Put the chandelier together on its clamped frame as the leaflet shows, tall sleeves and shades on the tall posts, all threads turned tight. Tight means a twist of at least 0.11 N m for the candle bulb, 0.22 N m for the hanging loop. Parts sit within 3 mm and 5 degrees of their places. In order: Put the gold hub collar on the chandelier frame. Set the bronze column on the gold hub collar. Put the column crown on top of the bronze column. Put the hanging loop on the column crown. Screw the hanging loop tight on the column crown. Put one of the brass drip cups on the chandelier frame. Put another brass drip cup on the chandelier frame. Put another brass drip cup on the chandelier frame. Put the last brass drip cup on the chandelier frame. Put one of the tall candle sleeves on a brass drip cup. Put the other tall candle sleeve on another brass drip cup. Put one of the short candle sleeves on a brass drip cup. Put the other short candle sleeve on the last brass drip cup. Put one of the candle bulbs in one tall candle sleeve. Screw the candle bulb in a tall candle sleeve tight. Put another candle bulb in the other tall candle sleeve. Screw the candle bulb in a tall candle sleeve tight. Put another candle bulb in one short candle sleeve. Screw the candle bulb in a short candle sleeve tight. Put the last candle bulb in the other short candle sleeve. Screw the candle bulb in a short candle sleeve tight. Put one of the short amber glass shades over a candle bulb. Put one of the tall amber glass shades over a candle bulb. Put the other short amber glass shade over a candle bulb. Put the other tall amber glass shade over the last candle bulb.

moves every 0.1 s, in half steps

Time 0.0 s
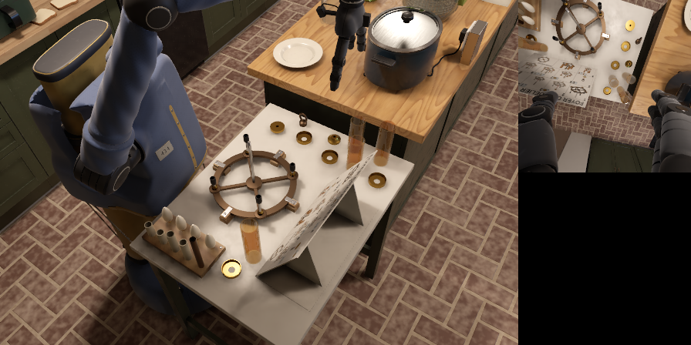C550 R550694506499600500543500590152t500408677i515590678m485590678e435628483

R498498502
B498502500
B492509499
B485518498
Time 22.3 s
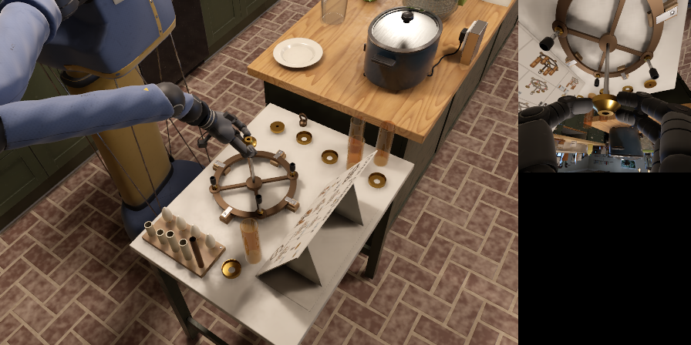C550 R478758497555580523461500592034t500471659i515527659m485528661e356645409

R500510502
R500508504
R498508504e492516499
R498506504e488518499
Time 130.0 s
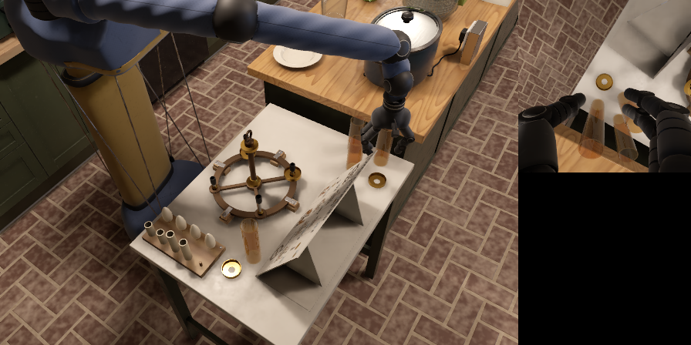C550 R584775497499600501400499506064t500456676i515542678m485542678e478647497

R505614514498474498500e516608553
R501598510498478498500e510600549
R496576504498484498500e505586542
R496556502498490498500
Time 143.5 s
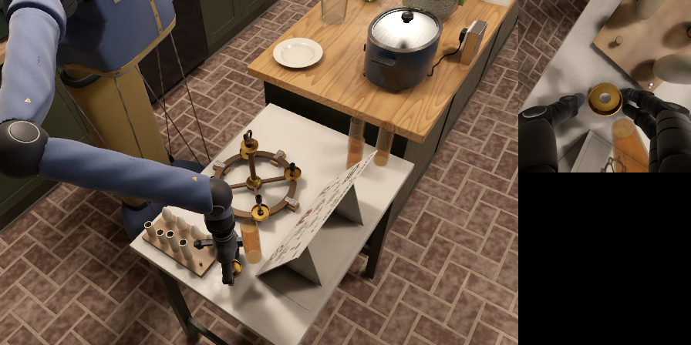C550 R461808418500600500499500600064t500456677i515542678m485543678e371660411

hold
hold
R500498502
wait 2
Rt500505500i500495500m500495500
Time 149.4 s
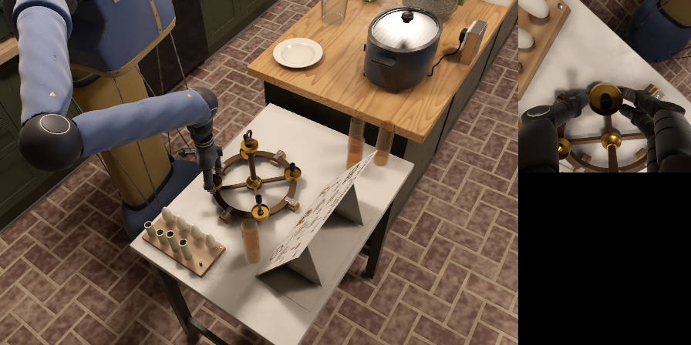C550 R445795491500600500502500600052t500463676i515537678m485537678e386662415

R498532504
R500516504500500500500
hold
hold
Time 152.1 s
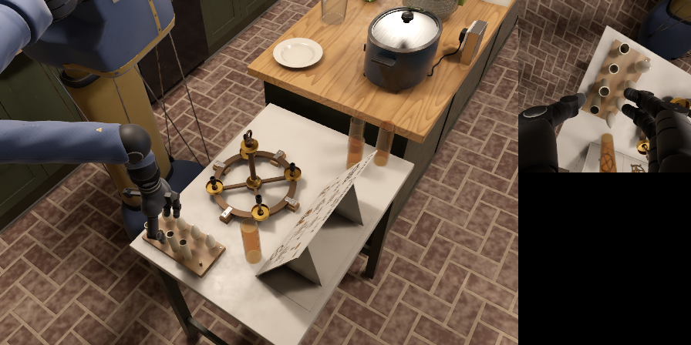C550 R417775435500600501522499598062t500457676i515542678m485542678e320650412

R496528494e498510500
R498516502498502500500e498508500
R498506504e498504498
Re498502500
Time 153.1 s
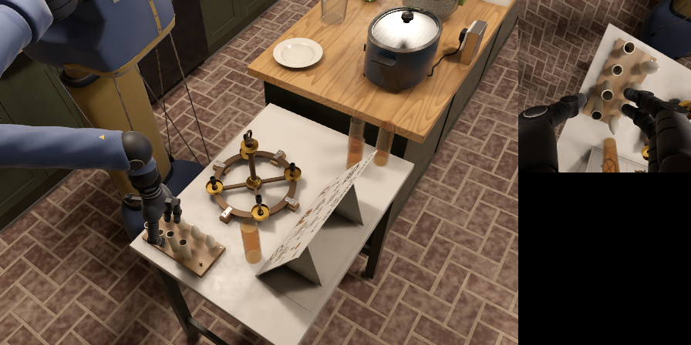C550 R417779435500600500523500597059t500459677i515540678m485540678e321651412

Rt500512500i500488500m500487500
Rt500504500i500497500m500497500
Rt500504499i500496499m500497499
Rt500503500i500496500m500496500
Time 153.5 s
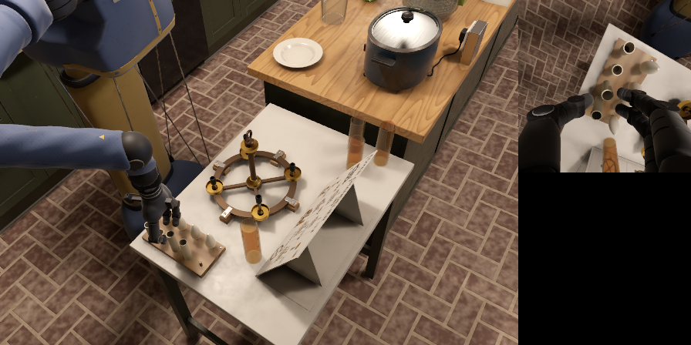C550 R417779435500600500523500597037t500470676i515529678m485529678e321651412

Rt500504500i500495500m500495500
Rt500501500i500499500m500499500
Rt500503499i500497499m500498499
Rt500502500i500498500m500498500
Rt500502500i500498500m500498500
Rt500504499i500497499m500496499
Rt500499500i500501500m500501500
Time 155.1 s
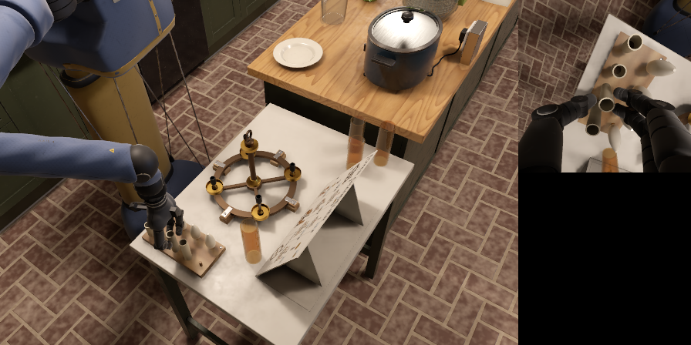C550 R417790435500600500523500597027t500475676i515524678m485524678e325654411

hold
hold
Rt500505500i500495500m500495500
hold
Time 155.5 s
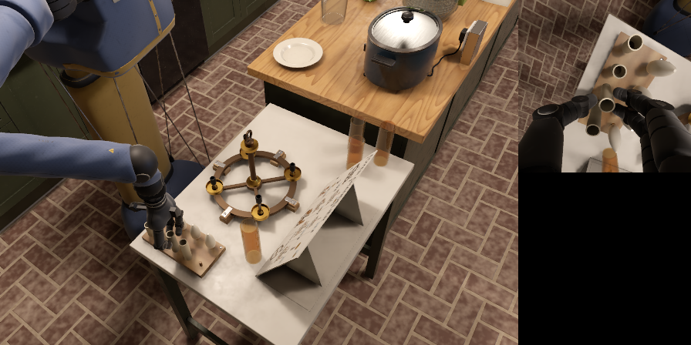C550 R417790435500600500523500597022t500477676i515522678m485522678e325654411

Rt500505500i500495500m500494500
Rt500505500i500495500m500494500
Rt500499500i500499500m500494500
Rt500501499i500498499m500499499
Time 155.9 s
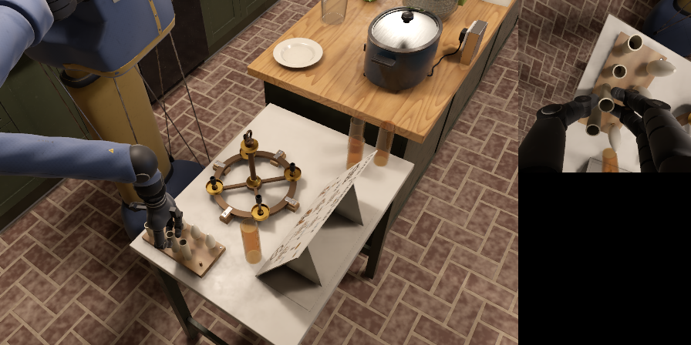C550 R417790435500600500523500597016t500479677i515519679m485517679e325654411

Rt500506498i500495498m500497498
Rt500510497i500493498m500496498
R498486502m500495498
R498466504i500493498m500494498e490486501
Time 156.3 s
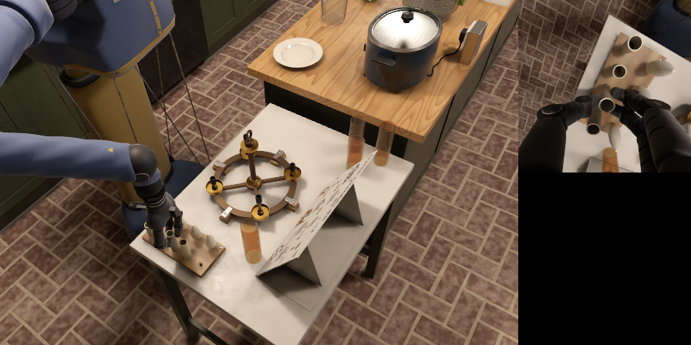C550 R417788435500600500523500597014t500481676i515519678m485517678e324654411

R500442504500498500500t500508497i500492497
R506418506
R523406514t500509497i500491497m500493498
R550404526t500510496
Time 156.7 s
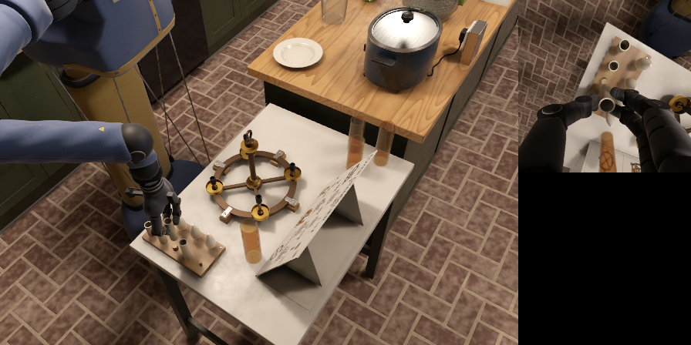C550 R420772437501600500522500598013t500481676i515518678m485516678e321650411

R577412534500498502500t500511495i500490496m500492497e571466489
R593422539500496502500e595464489
R600432545t500511496e602464490
R602442549500498500500e606466496
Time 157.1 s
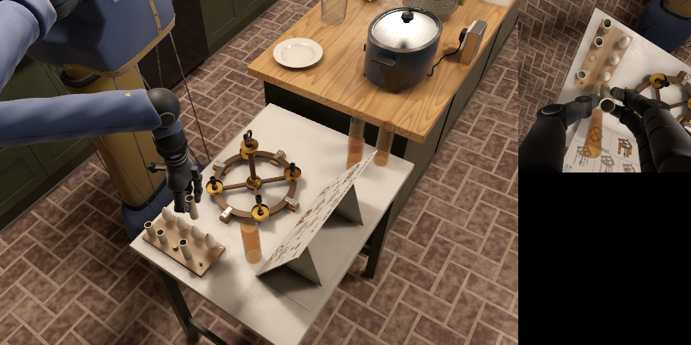C550 R440757445500600500520500598013t500482676i515518678m485516678e340642409

R602448547500498500500e608466502
R604452548500496500500
R606458548e611466512
R608464548502498498500e616440523
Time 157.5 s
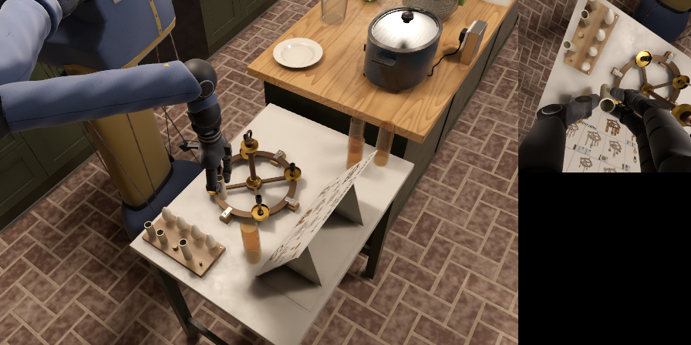C550 R462748454500600500518500598013t500482676i515518678m485516678e364635411

R604472546502498498500e613426532
R595480543e603448532
R579496538500498498500
R556514528500498498500
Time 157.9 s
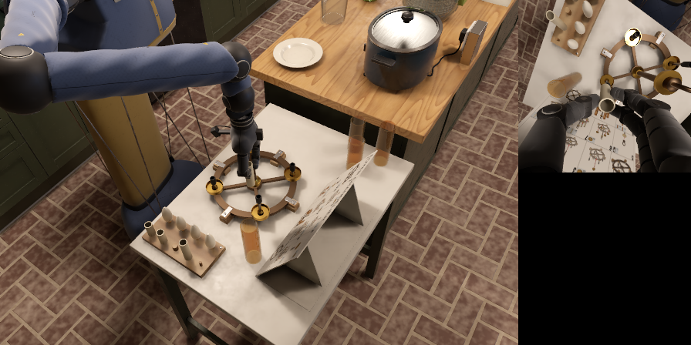C550 R479746462500600501517499599013t500482676i515518678m485516678e387623417

R533530516
R513540507
R502536504
R498524504
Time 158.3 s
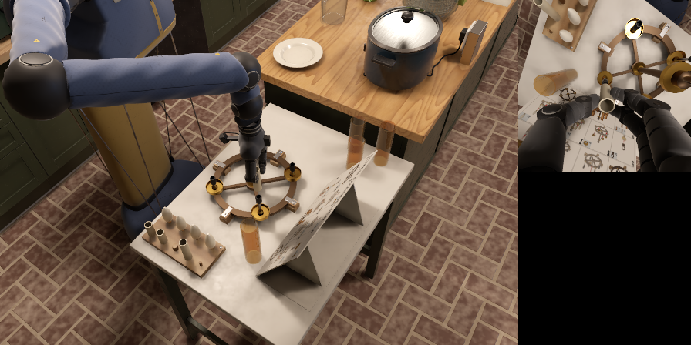C550 R484754463500600501516499599013t500482676i515518678m485516678e393628418

R500510504
hold
hold
hold
R498514502502500502500
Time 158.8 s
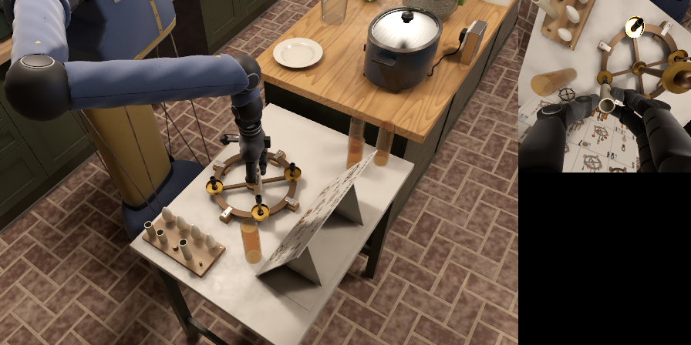C550 R484755463501600501516499599013t500482676i515518678m485516678e393629418

R498532502e510516501
R498542502502500502500
R502536502
R500528502
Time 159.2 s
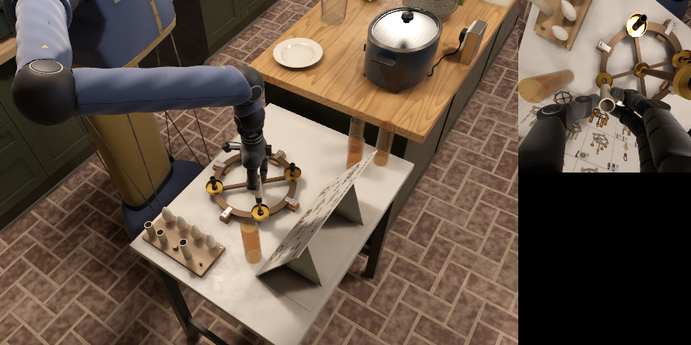C550 R484762463499600503516498599013t500482676i515518678m485516678e395632419

R498516504
hold
R498498504
hold
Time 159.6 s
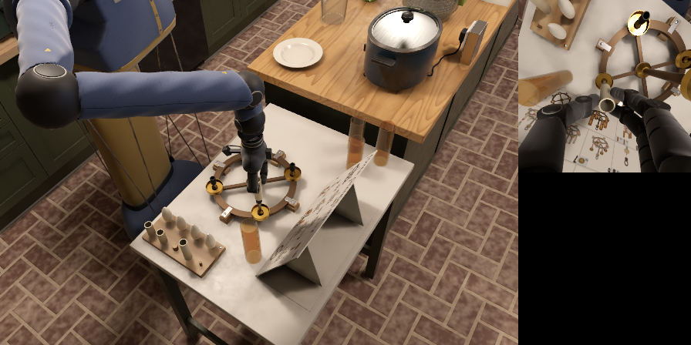C550 R484766463500600503516498599013t500482676i515518678m485516678e396634418

hold
R500518502
R500542500
R498564502
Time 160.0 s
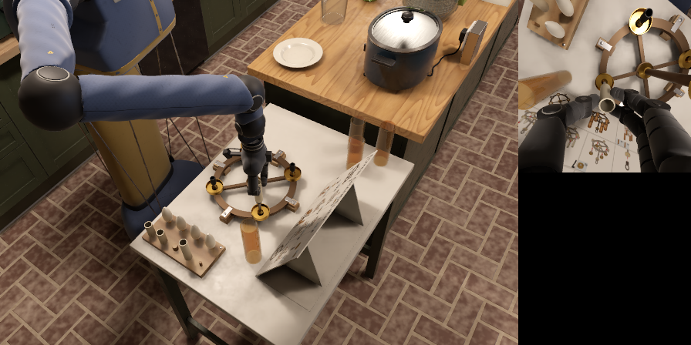C550 R484768463500600502516498599013t500482676i515518678m485516678e397637419

R498570502e516540503
R498564502e514534503
R500550502
R498532502
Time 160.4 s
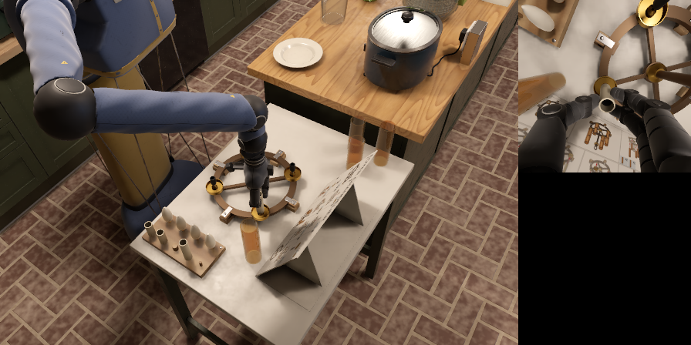C550 R484784463499600503516498599013t500482676i515518678m485516678e400644419

R498516502
hold
R500500504
hold
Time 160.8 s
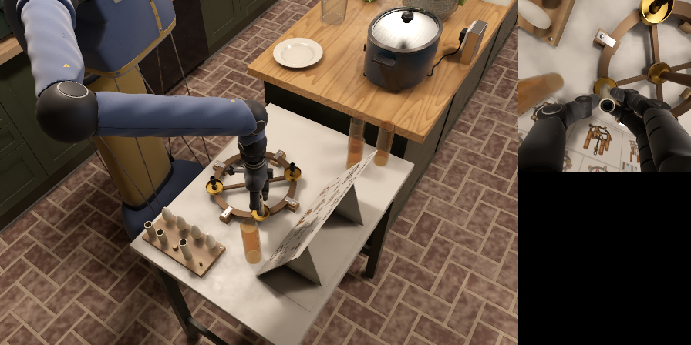C550 R484786463500600503516498599013t500482676i515518678m485516678e400645419

hold
R498498502t500508497i500493498m500495498
R498496502t500503499i500497499m500498499
R498494504t500499500i500501500m500501500
R500488504t500498500i500502500m500502500
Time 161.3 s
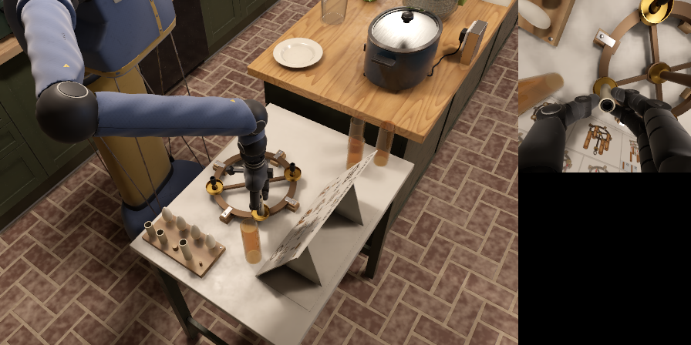C550 R484786463500600503516498599015t500481676i515519678m485517678e400645419

R498470504t500497500i500503500m500503500
R498450502t500496500i500504500m500504500
R494434500e486466497
R485430493m500504500
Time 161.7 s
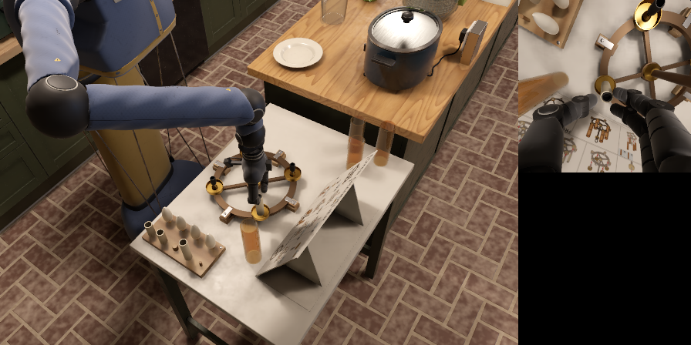C550 R483775463500600502516498599024t500476676i515524678m485521678e398640418

R456438475t500499500
R422456456498502500500t500499500
R399470439498504500500m500501500e385488470
R389482432t500499500e376496473
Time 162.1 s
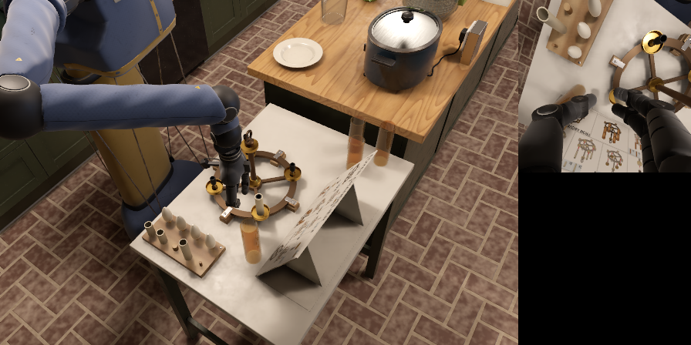C550 R470768454501600501518499598026t500475676i515524678m485524678e379635413

R387490432500504502500e372506478
R389498432498506502500e370514482
R389508434e375520489
R391514434498504500500e371524496
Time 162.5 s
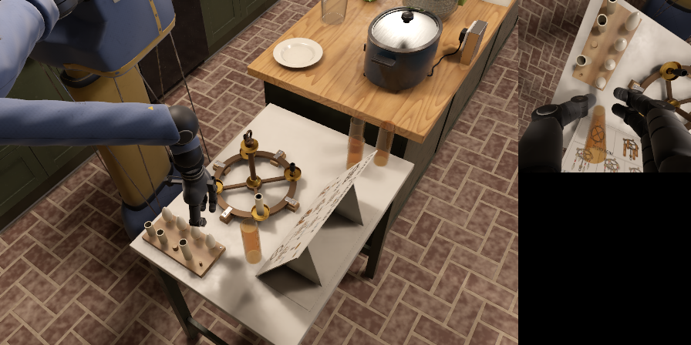C550 R443768437500600501521499598027t500475676i515524678m485524678e352637410

R401520441498504500500e388524500
R418528450e410526503
R446538470498502502500e446536502
R471542484e472540500
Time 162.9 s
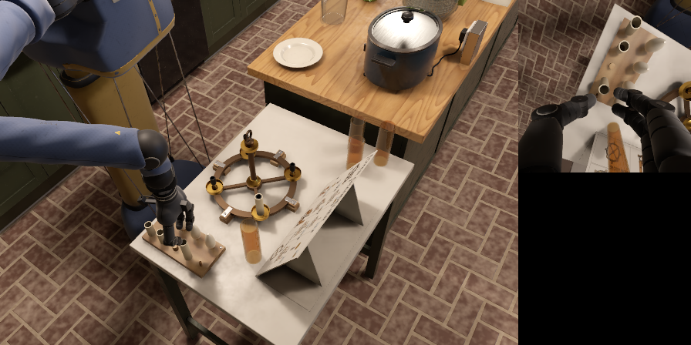C550 R428775428500600501523499597027t500475676i515524678m485524678e332643410

R490528495
R498516500
R500504504
hold
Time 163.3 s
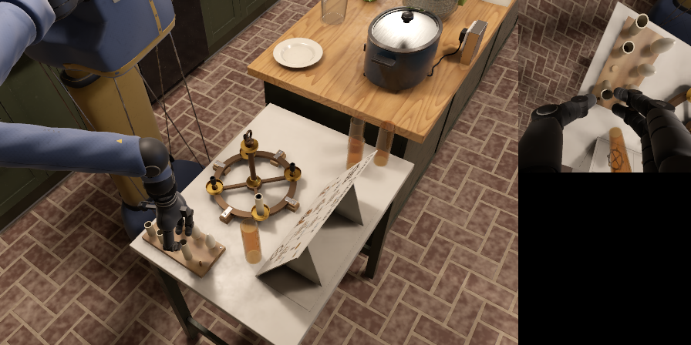C550 R428779427500600500523500597027t500475676i515524678m485524678e332646410

hold
hold
R500516504
R500536504
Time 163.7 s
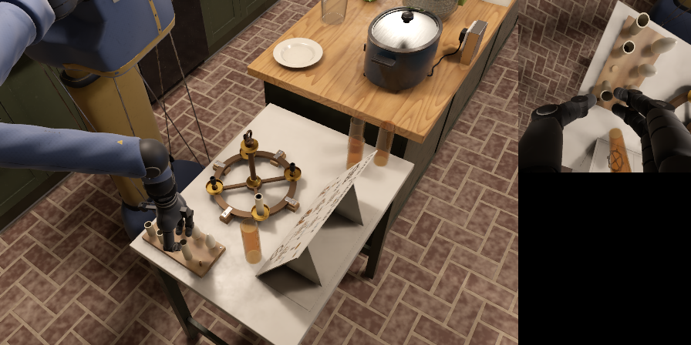C550 R427781428500600500523500597027t500475676i515524678m485524678e332647410

R498546504
R498540504500502500500
R498528504e504524498
R500516502
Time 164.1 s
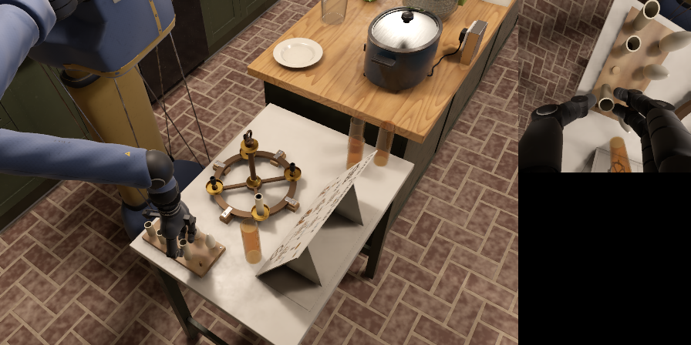C550 R428789428499600500524500597027t500475676i515524678m485524678e335650409

hold
hold
R498496504
hold
Rt500504500i500495500m500496500
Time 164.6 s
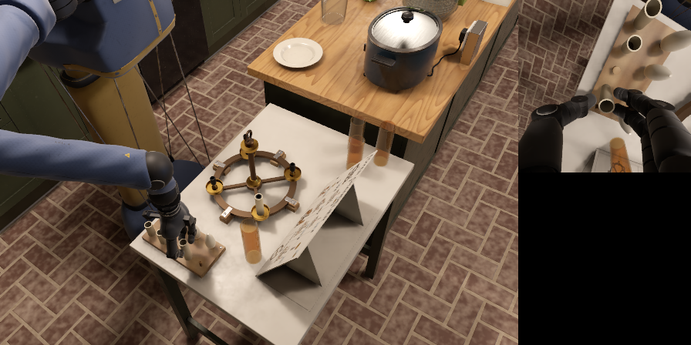C550 R427790428500600500524500597027t500475676i515524678m485524678e335651409

Rm500495500
Rt500504500i500494500
Rt500504500i500494500m500495500
Rt500504500i500494500m500495500
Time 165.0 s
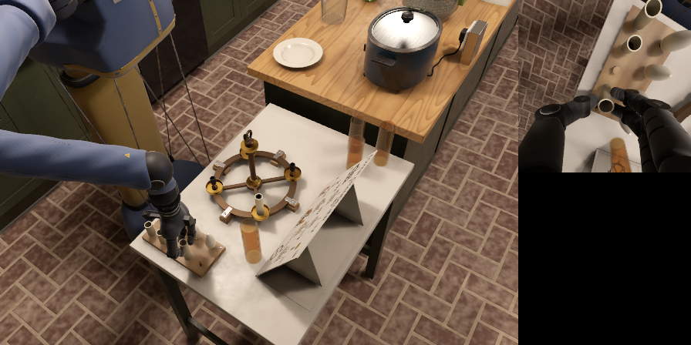C550 R427790428500600500524500597017t500479677i515518679m485519678e335651409

Rt500501500i500499500m500499500
Rt500504498i500496498m500497499
Rt500509496i500493496m500494497
R500494502t500512495i500491496m500492496
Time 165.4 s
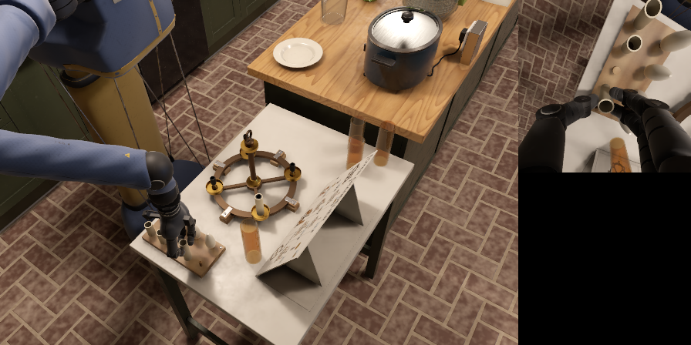C550 R427790428500600500524500597015t500480676i515517678m485518678e335651409

R500474504m500492497
R498448504
R501420508
R505400518
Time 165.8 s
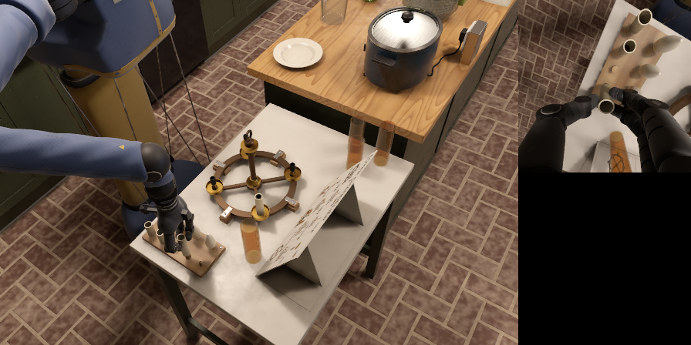C550 R428781428500600500524500597013t500481676i515516678m485517678e331649410

R518394547
R532400576
R543416597e560466496
R548430609500502502500
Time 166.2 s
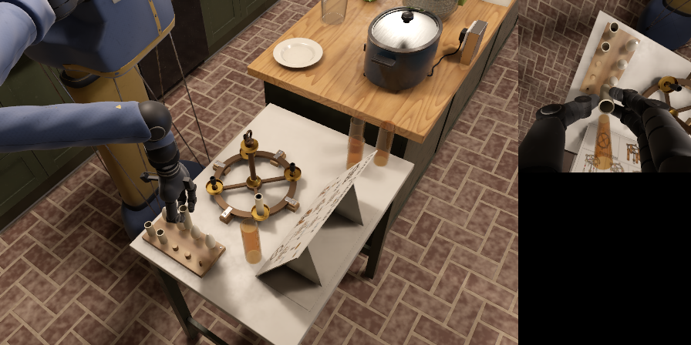C550 R433761441501600500524500597013t500481676i515516678m485517678e336643410

R551442615
R549452619e596474501
R551460623e605472504
R551464624504502500500e609470512
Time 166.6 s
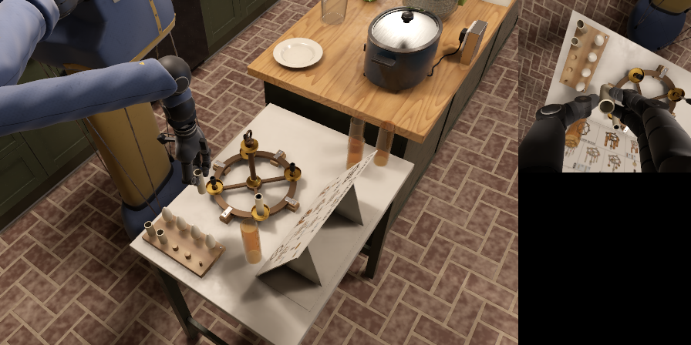C550 R444751465500600499525501597013t500481676i515516678m485517678e357637410

R551470623
R553472622
R554480626e629484530
R554482626e629482538
